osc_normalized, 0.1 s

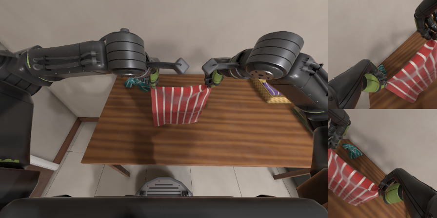R 437 -169 1067, 16 -1 -99, 98 13 16, 0, tips 16 43 122, 20 57 125, 4 57 125, -13 53 121, -28 55 109. L 439 35 1068, 17 -1 -99, -97 16 -17, 0, tips 15 -39 126, 21 -50 126, 4 -50 124, -13 -47 121, -28 -48 110. Base. Head 0 52. Camera 98 -1 1355, 62 0 -79, 0 -100 0

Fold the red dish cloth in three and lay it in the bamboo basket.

[0.043, -0.005, -0.042, 0.000, 0.000, 0.000, 1.00, 0.000, 0.000, 0.000, 0.000, 0.000, 0.000, 0.000, 0.000, 0.000, 0.000, 0.000, 0.000, 0.000, 0.000, 0.000, 0.039, -0.004, -0.045, 0.000, 0.000, 0.000, 1.00, 0.000, 0.000, 0.000, 0.000, 0.000, 0.000, 0.000, 0.000, 0.000, 0.000, 0.000, 0.000, 0.000, 0.000, 0.000, 0.000, 0.000, 0.000, 0.000, 0.000]
